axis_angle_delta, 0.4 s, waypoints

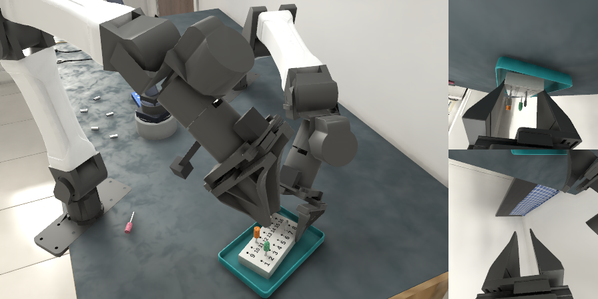R 440 -301 204, 79 4 -61, -3 100 3, 26. L 416 -157 22, -8 -61 -79, 99 -11 -1, 60. Camera 575 -634 578, -41 68 -61, 86 51 0

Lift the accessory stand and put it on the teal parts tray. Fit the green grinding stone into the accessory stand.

left position: 0.2 -0.2 -0.3; rotation: -0.78 -0.62 -0.06 1.0; gripper: 5.0
